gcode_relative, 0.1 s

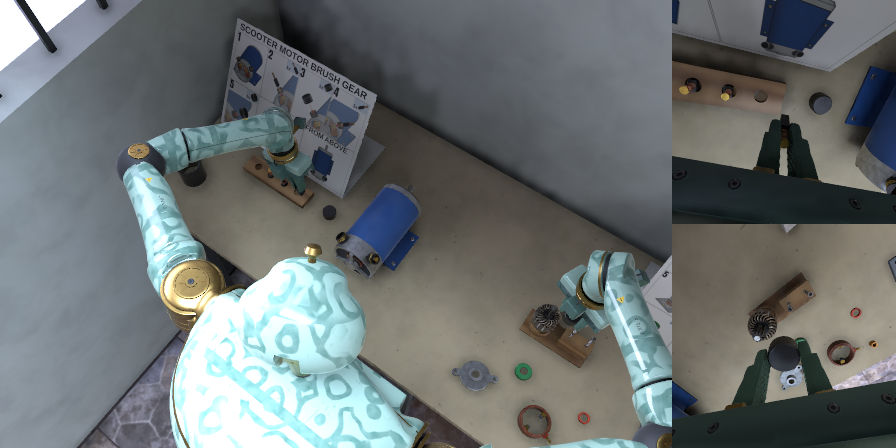R 507 -294 980, -1 0 -100, -40 -92 1, 33. L 464 377 875, 0 -18 -98, 1 -98 18, 9. Base. Camera -27 -199 2143, 32 31 -89, 61 -79 -6

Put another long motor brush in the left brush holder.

T1 G91 G1 X0.0 Y0.0 Z0.0 A0.0 B0.0 C0.0 S23.4
T2 G91 G1 X-7.4 Y-17.7 Z9.5 A-3.6 B0.2 C0.0 S0.0
